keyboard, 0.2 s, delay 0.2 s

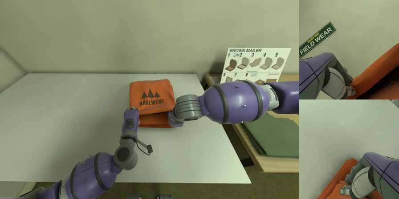R 132 437 298, -2 51 86, 1 86 -51, 0, tips 20 34 125, 21 52 126, 3 47 125, -13 48 121. L -70 437 293, -2 65 76, 2 76 -65, 1, tips 15 -35 124, 21 -51 126, 5 -51 128, -13 -49 123. Base. Head 0 49. Camera 1338, 0 75 66, 100 0 0

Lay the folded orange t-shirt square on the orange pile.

R> f1 s8 e1 x1 L> d1 f1 s1 e1 x1
